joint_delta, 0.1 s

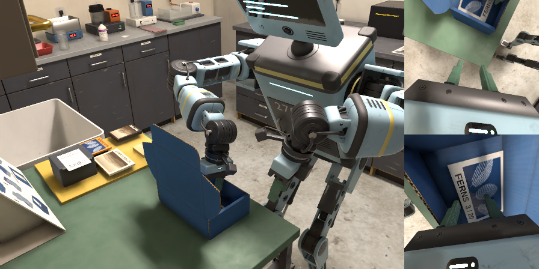R joints 125 10 -105 89 80 -74 -7, 549 4 880, 28 -1 -96, 96 -1 28, 55. L joints 136 52 -97 99 110 -82 -34, 529 241 1023, 7 -27 -96, -99 -17 -2, 39. Torso joints 389. Base. Camera 1094 653 1562, -56 -68 -48, -75 66 -5

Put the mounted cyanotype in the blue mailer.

R507502506504506493498500
